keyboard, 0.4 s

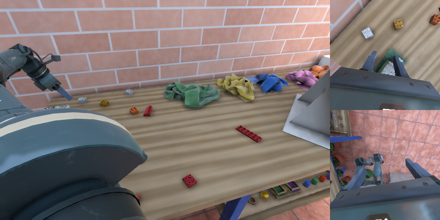R 420 167 -154, 0 100 0, 59 0 -81, 110. L -431 347 620, 31 90 29, 71 -1 -71, 47. Base. Head 54 34. Camera 445, 0 57 82, 100 0 0

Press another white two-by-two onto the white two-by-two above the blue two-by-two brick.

L> f8 w41 i3 q15 l2
